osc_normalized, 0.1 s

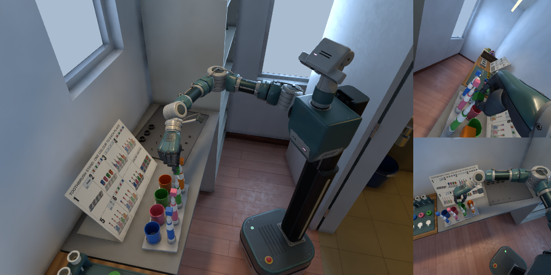R 622 -20 248, 6 39 -92, 47 80 37, 6, tips 15 32 124, 16 59 125, 7 45 63, -10 42 56, -22 42 51. Base. Camera 749 643 1002, -26 -70 -66, -94 33 2

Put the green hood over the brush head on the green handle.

[-0.003, 0.013, 0.000, -0.036, 0.004, 0.000, 1.00, 0.000, 0.000, 0.000, 0.000, 0.000, 0.000, 0.000, 0.000, 0.000, 0.000, 0.000, 0.000, 0.000, 0.000, 0.000, 0.000, 0.000, 0.000]
